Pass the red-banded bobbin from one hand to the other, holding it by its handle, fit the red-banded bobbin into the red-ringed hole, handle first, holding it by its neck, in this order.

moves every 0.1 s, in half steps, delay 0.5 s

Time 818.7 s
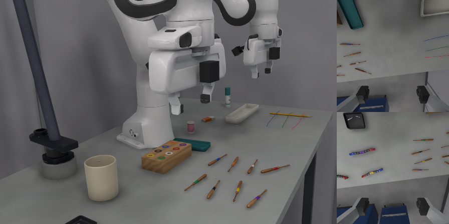C516 R509546418500600500564500577080e397452414 L574554540500600500564500577080e469447552

hold
L498506485500496500500
L493514462500488500500
L487524438500480500500
L485530420500476500500
L483536410500472500500
L483540410500470500500
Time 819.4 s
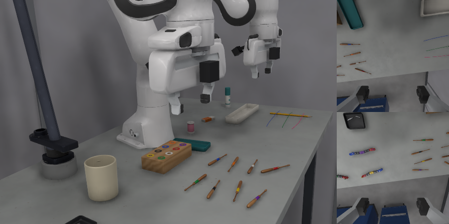C516 R509546418500600500564500577080e397452414 L574554540500600500563500577080e469447552

L484544412498468499500
L484546415498468499460
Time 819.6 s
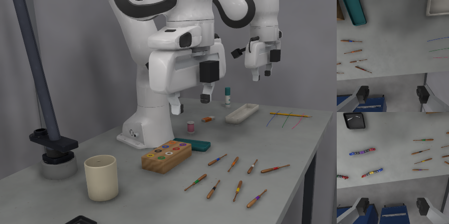C516 R509546418500600500564500577080e397452414 L573556535500600500559500581080e470447551

L484546417497468500460
L488548423497466500460
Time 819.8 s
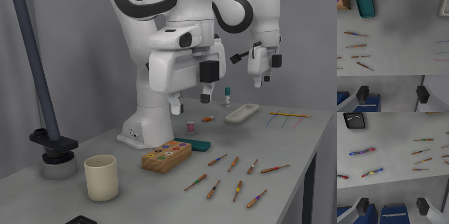C516 R509546418500600500564500577080e397452414 L571560523500600500547500588080e474447549

L487550430500466500463
L489552437500468500500
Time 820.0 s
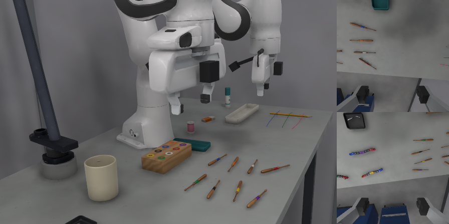C516 R509546418500600500564500577080e397452414 L569565514500600501536499593080e478447547

L491552444498468499500
L491554450497466500500
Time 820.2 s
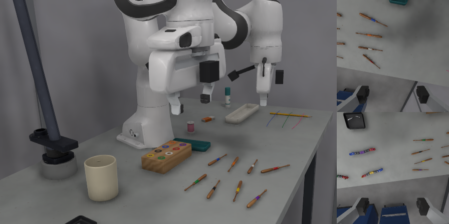C516 R509546418500600500564500577080e397452414 L567570504500600500524500597065e484447544

L493556454497466500500
L494558461498468499500
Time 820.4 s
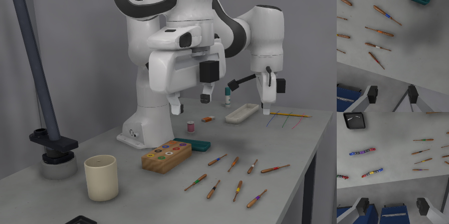C516 R509546418500600500564500577080e397452414 L566575497500600501510499599036e491447542

L495558469498468499500
L495556475498468499500
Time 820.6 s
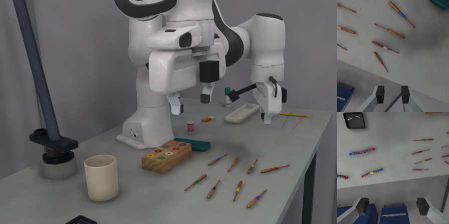C516 R509546418500600500564500577080e397452414 L565580492500600501501499600028e495448541

L497548482498474499500
L499534492498482499500
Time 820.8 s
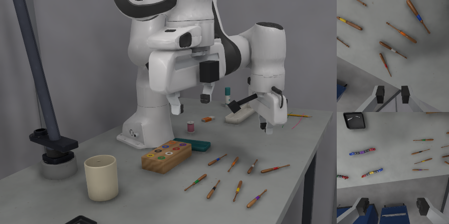C516 R509546418500600500564500577080e397452414 L564587485500600501484499599028e507451538

L500518497499490502500
hold
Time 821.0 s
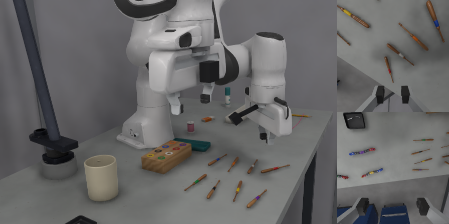C516 R509546418500600500564500577080e397452414 L563592482500600501475499597028e510453537

hold
L503502500
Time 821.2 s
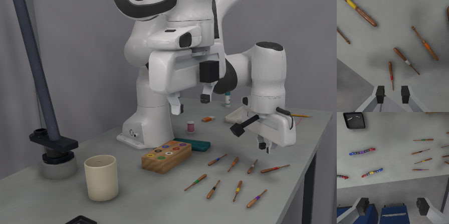C516 R509546418500600500564500577080e397452414 L563599479500600501462500592028e518458532

L503512500500500497500
L503524500
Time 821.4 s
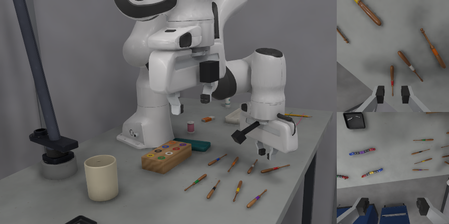C516 R509546418500600500564500577080e397452414 L563601479500600500458500591028e520458531

L503534500
L503538500
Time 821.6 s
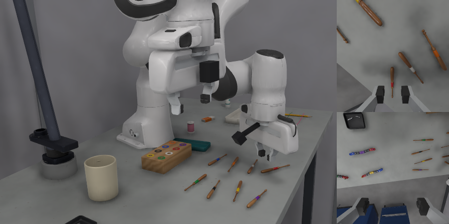C516 R509546418500600500564500577080e397452414 L563601479499600500457500590028e520459531

L502532501
L500520500
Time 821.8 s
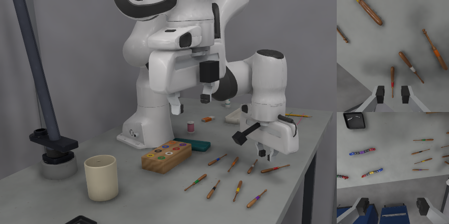C516 R509546418500600500564500577080e397452414 L563601479500600500457500590028e521459531

L501510498
L500506500500502500472
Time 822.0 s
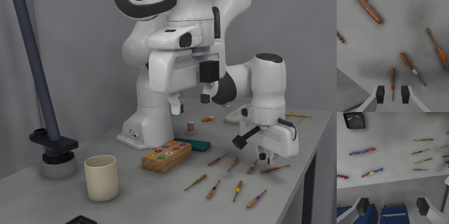C516 R509546418500600500564500577080e397452414 L563606479501600500457500590028e524462528

hold
hold
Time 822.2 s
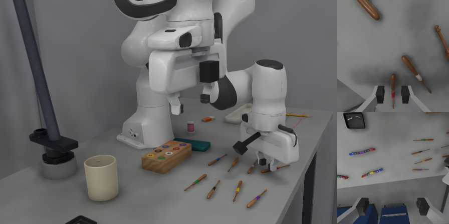C516 R509546418500600500564500577080e397452414 L563609479500600500457500590028e526464526

hold
hold
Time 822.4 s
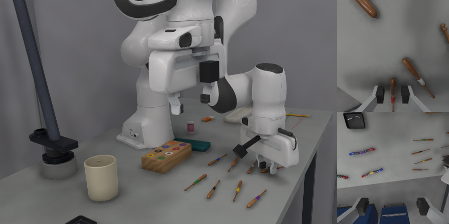C516 R509546418500600500564500577080e397452414 L564611479501600500458500591028e527465525

hold
R502500501 L500496500
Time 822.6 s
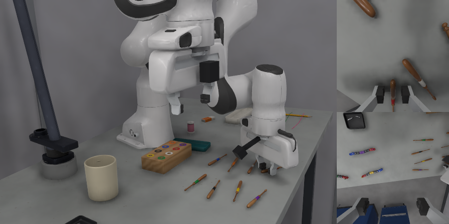C516 R509546418500600500564500577080e397452414 L564611479500600500458500591027e527465525

R510498506506498500500 L500482500497508497500
R524498513513498501500 L498464499495518493500
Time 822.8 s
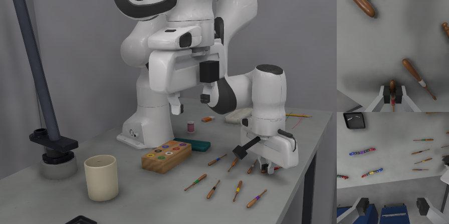C516 R509546418500600500564500577080e397452414 L564611479501600500458500591008e527465525

R535496517520498501500 L498452496489534488500
R540496521526496501500 L497448495486548485500
R540496524526494501500 L495450496485552484500
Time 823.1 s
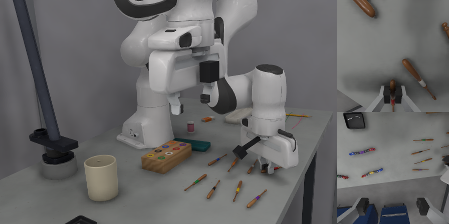C516 R509546418500600500564500577080e397452414 L564611479501600500458500591008e527465525

R539498526526494501500 L493450496485552484500
R539498526527496500500 L491452495485552484500
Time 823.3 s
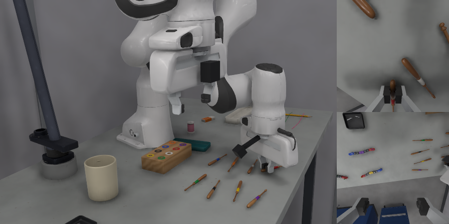C516 R510545419500600503563498578080e399453413 L564608479502600498462502593008e525463527

R537498524527496500500 L489454491485552484500
R536500526526496501500 L487458491485552484500
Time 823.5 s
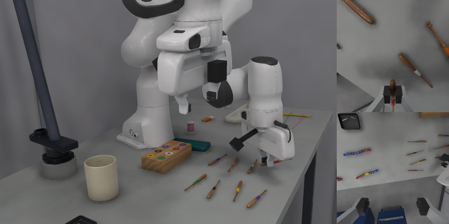C516 R515545421499599511562492578080e403454413 L563603478507600493477508597008e521459531

R533502526526496501460 L487458491483550486500
R532502528526496501460 L482462490483550486500
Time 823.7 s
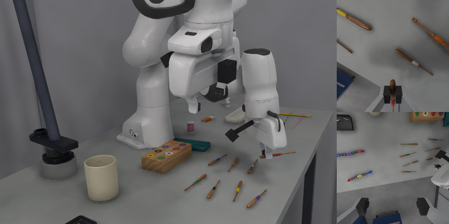C516 R518545423498598518561487578080e405455412 L563598478510599488493513599008e519458532

R532502528526496501460 L481462489482552484500
R529504528526496501464 L479462487482554484500
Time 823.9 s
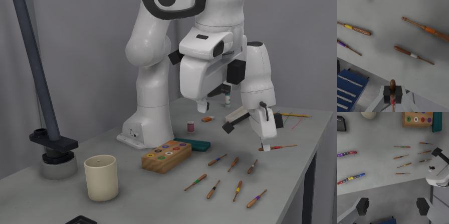C516 R523544426498595530559477577080e411459411 L562591477514597478519519596008e516455539

R527504526527496500500 L478462486483554486500
R526504528527496500500 L476462485482554487500
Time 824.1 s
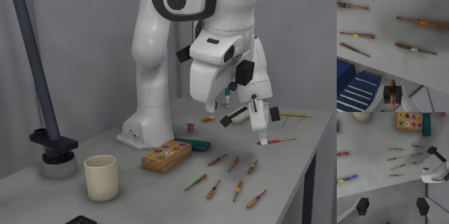C516 R526544428497593537558472576080e413460410 L560588476515595472534522592008e515454542

R525506530527496502500 L476462485481552486500
R525508530527496502500 L475464483482552484500
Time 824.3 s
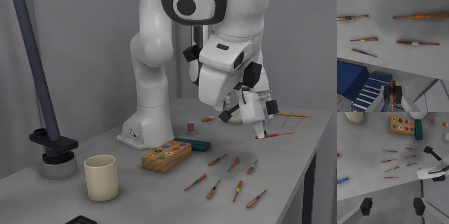C516 R529544431496589545557465574062e417463409 L559583475514592464552524582008e516454548

R523508528526496501500 L470466482482552484500
R519508530526496501500 L469468484483552486500
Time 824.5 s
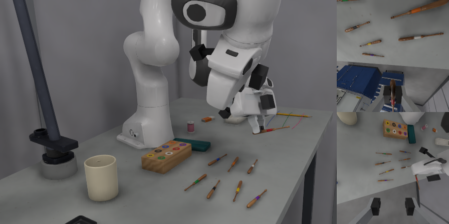C516 R533545434494585553556459572039e420466408 L556579474512589456569524568008e518454556

R518508529526496501500 L469472484485548487500
R514508520520498501500 L475480489488536489500
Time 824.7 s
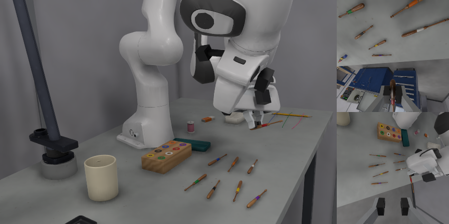C516 R536545438494579561555452568026e424469406 L553575473507586449583523551008e522458567

R508506515513498501500 L482486493492524493500
L490492496495512496500
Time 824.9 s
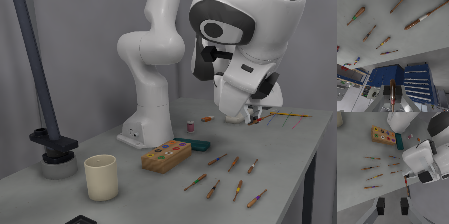C516 R538546441492573568554446564026e428473405 L550572471502582443593520532008e526465580

R502502501503500500500
L500500500
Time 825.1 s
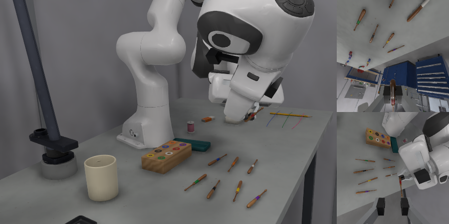C516 R541547445490564576553439559026e432479403 L546567468493578437599514506008e531480597

hold
R500502500
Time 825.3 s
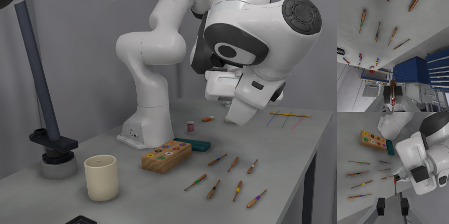C516 R542548447489560579553436556026e433481402 L544566468489576436599511496008e531483600

R499510510
R499522523501502498500
